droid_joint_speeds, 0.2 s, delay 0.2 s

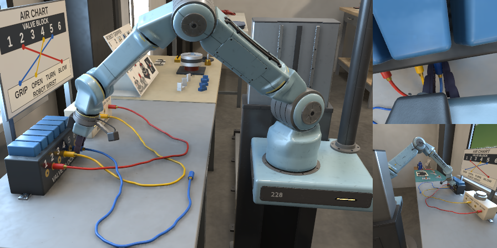R joints 59 46 -30 94 28 34 -27, 169 -607 57, 0 -33 -94, -100 -1 0, 13. Torso joints 480. Camera 1095 -186 524, -92 -11 -38, -12 99 0

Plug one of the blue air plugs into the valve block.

[-0.03, 0.08, -0.11, -0.14, 0.06, 0.14, -0.08, 1.00, -0.004]
